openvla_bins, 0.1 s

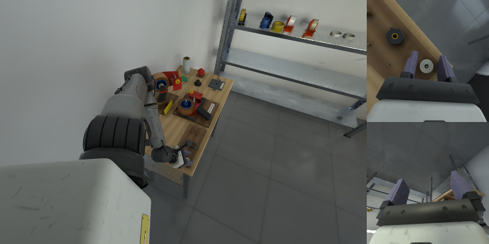R 447 380 176, 6 50 87, -97 23 -7, 94. L 24 190 786, 69 27 67, 24 78 -57, 44. Base. Head 86 54. Camera 788, 0 -58 -81

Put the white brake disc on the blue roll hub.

128 128 128 128 128 128 255 128 128 128 128 128 128 22 128 128 128 128 128
